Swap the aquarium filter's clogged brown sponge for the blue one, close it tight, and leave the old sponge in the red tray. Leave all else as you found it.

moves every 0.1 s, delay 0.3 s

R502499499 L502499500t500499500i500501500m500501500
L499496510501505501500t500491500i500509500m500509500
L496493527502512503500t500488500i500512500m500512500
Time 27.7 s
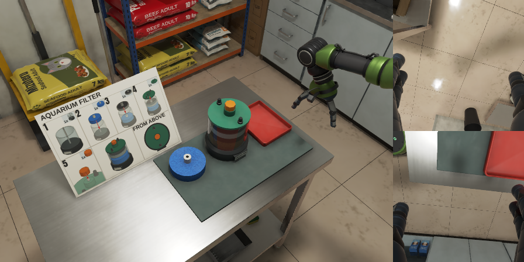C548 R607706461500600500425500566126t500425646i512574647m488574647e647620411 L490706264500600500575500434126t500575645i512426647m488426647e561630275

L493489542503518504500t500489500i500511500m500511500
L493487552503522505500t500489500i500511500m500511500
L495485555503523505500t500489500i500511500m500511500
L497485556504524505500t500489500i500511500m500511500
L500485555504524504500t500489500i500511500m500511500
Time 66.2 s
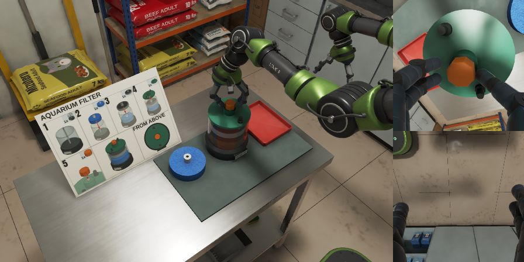C548 R637706512500600500434500575126t500425646i512574647m488574647e670620457 L531685451519598498402519508043t500531645i512471646m488471646e588624379

L499499499501512501500
L500499499
hold
hold
Lt500496500i500503500m500503500
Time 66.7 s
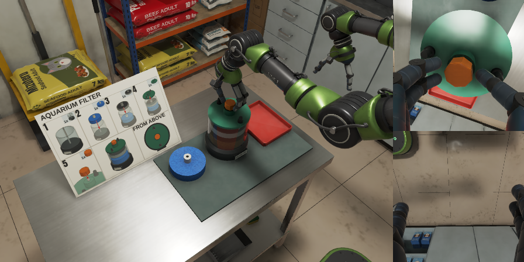C548 R637706512500600500434500575126t500425646i512574647m488574647e670620457 L530685451512599488428517567043t500531645i512471646m488471646e588627375

L501499498500498500500t500488500i500511500m500511500
L501499498500497500500t500488500
L501499498500495500500t500492500i500511500m500510500
L501499498500487500500t500498498i500499499m500499499
L501499498500477500500t500493496i500502498m500502498
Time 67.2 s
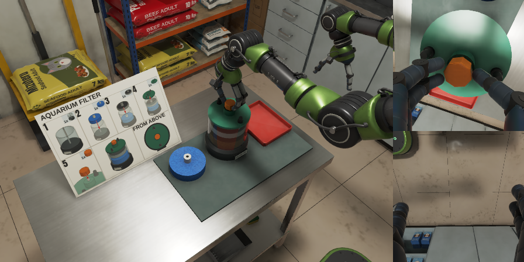C548 R637706512500600500434500575126t500425646i512574647m488574647e670620457 L530685451512599488428517567031t500525646i512476646m488477646e588627376

L501499498500461500500t500489495i500504497m500504497
L501499498500446500500m500504499
L501498498500435500500t500489497i500506499m500505499
L501498497500430500500
L502498498500429501500
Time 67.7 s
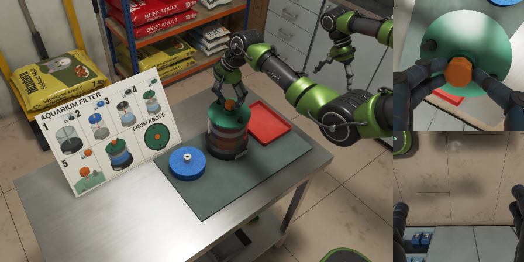C548 R637706513500600500434500575126t500425646i512574647m488574647e670621457 L530685451516598492412518544029t500524645i512478646m488479645e588627376

L502498498499428501500
L502498498499428501500
L502498499499428500500
L502498499499428500500
L502498499499428500500
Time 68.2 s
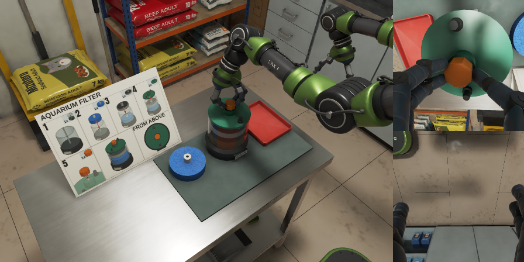C548 R637706512500600500434500575126t500425646i512574647m488574647e670621457 L530685451516598509413518454028t500524645i512479646m488479646e587622381

L502496499499428500500
L502495500499431500500
L502495500499450500500
L502495500499471499500
hold
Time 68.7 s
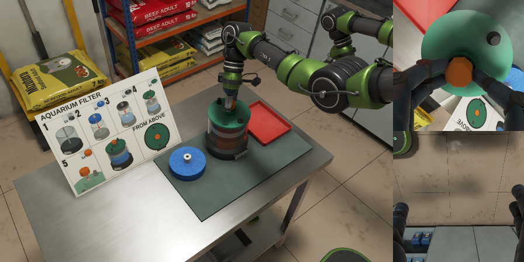C548 R637706512500600500434500575126t500425646i512574647m488574647e670620457 L530685450502598518490518402028t500524645i512479646m488479646e581612387

hold
hold
hold
L501495499501506500500
L501492499501513500500
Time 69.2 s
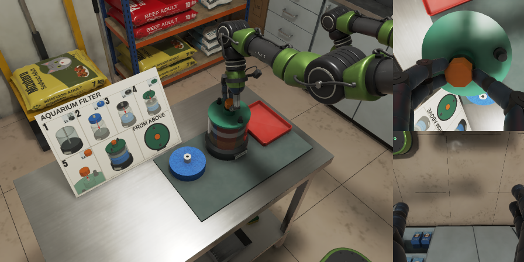C548 R637706512500600500434500575126t500425646i512574647m488574647e670620457 L530684451496599516524517404028t500524645i512479646m488479646e579608389

L501489499501519500500
L501488500500522500500
L501488500500522500500
L502489499500522500500
L507491497500521500500
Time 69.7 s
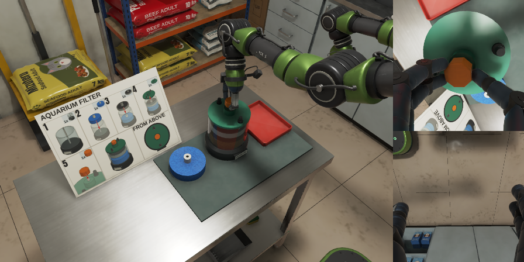C548 R637706512500600500434500575126t500425646i512574647m488574647e670620457 L530682451499599517511517402028t500524645i512478646m488479646e579610389

L513493496500519500500
L518495496500518501500
L521496496500517500500
L523497497501516500500
L525499497500516500500
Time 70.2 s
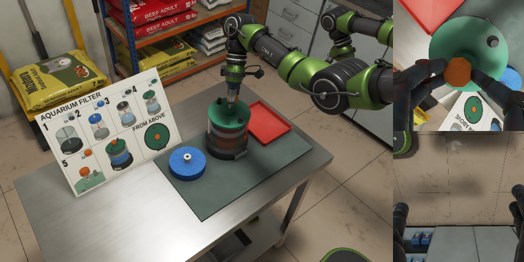C548 R637706513500600500434500575126t500425646i512574647m488574647e670621457 L533679451504599517483517403028t500523645i512477646m488478646e582614387

L528500497500515500500
L528501496500515500500
L529501496500515500500
L529501496500515500500t500491498i500507497m500507498
L529501496500515500500
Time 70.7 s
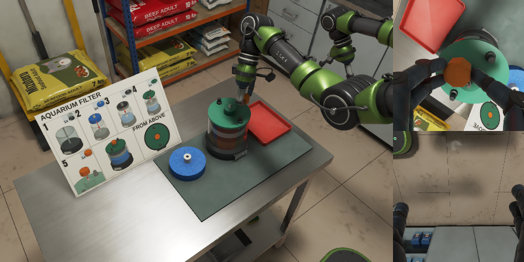C548 R637706512500600500434500575126t500425646i512574647m488574647e670620457 L542678450507599516461517409028t500523645i512477646m488478646e590622383

L530500497500516500500
L537501496500518500500
L546502495500521500500
L553502494500521500500
L556503494500520500500
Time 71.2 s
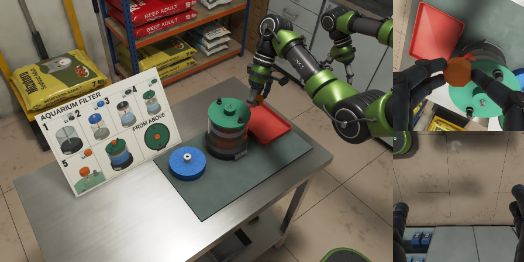C548 R637706512500600500434500575126t500425646i512574647m488574647e670620457 L554679450510599514443517420028t500523645i512478646m488478646e597628379

L557503495500519499500
L555505495500518499500
L549508495500516499500
L543513495500513500500
L536523496500510500500
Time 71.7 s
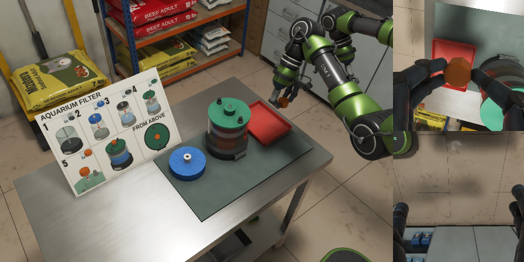C548 R637706512500600500434500575126t500425646i512574647m488574647e670620457 L575680448513599511423517438028t500523645i512478645m488478646e608636373

L530533496500509500500
L521544497500509499500
L513552497501509499500
L506558498501509499500
L503561498501508500500
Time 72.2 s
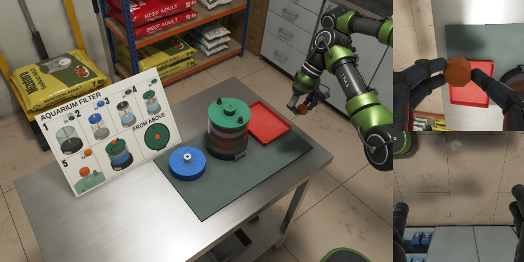C548 R637706512500600500434500575126t500425646i512574647m488574647e670620457 L591688448515599508414517452028t500523645i512478645m488478646e615640368

L501563498501508500500
L501562498501509500500
L501558498501510500500
L500552499501511500500
L500543499
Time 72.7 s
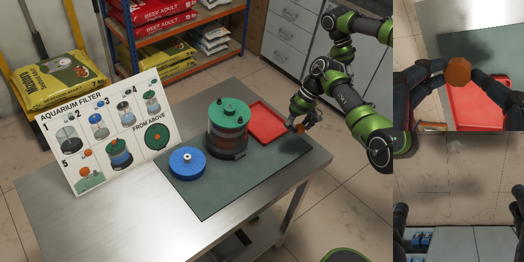C548 R637706512500600500434500575126t500425646i512574647m488574647e670620457 L593712448516598506409518463028t500523645i512478645m488478646e617641366

L500533498500505500500
L500520498
hold
hold
L500500498501500501500
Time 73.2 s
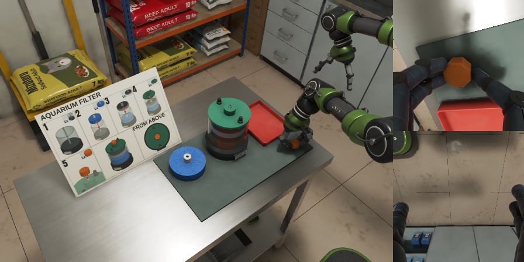C548 R637706513500600500434500575126t500425646i512574647m488574647e670620457 L593731448517598504405518473028t500523645i512478645m488478646e616638372

hold
hold
L500499499t500493498i500505499m500505498
L500499499500499500500t500498500i500502500m500502500
L500498499t500501500i500499500m500499500
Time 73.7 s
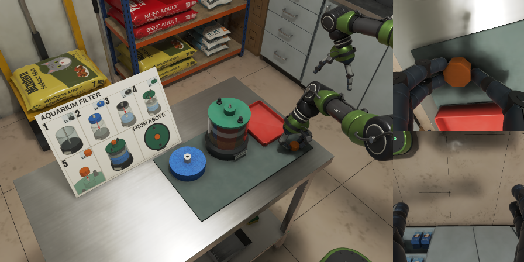C548 R637706512500600500434500575126t500425646i512574647m488574647e670620457 L593733447517598505405517473028t500523645i512478645m488478646e616637373

L500494499t500502500i500498500m500498500
L500480499t500503500i500497500m500497500
L500463498t500504500i500496500m500496500
L500445498t500509500i500492500m500491500
L500435498
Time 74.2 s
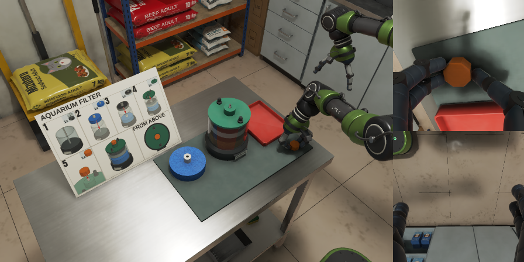C548 R637706513500600500434500575126t500425646i512574647m488574647e670620457 L593732448517599505405517473032t500525645i512476646m488476646e616637373

L501429498i500494501
L501426498m500497501
L500426498t500501500
L497426499499501500500
L485432500
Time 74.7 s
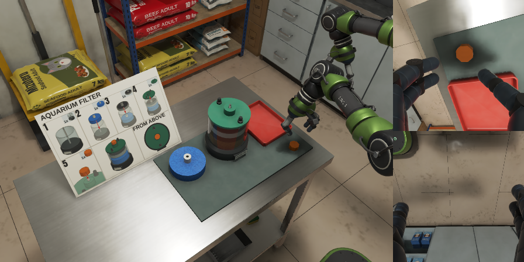C548 R637706512500600500434500575126t500425646i512574647m488574647e670620457 L593710448516599505405517473050t500534645i512467646m488467646e617641365

L471440501499502502500
L454458502499503503500
L440476502499503505500
L432490503499503505500
L428496503499503506500
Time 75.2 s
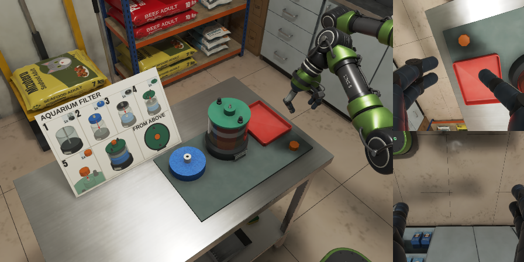C548 R637706512500600500434500575126t500425646i512574647m488574647e670620457 L588683448515599505405516474051t500535645i512466647m488466647e616641366

L427499504499503506500
L428499504499503506500
L428500503499503507500
L429500503499503507500
L434500503499503506500
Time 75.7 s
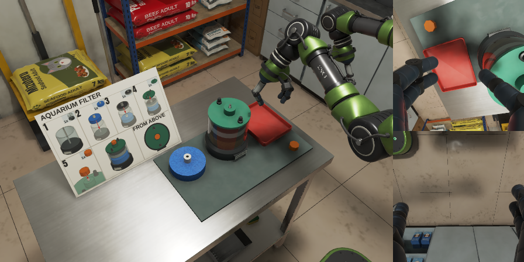C548 R637706513500600500434500575126t500425646i512574647m488574647e670620457 L560679450509600502403509478051t500535645i512466647m488466647e607636372

L443500503500503505500
L462500501500502504500
L479499500
hold
hold
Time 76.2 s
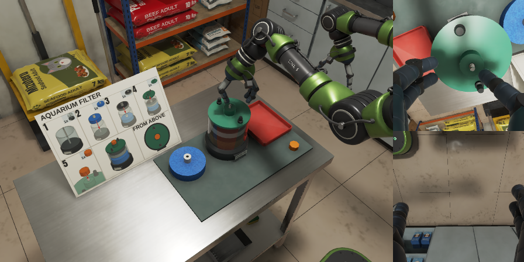C548 R637706513500600500434500575126t500425646i512574647m488574647e670620457 L534680451502600500402502482051t500535645i512466647m488466647e595628378

L501499498
hold
L501502499
L500513499
L500525499
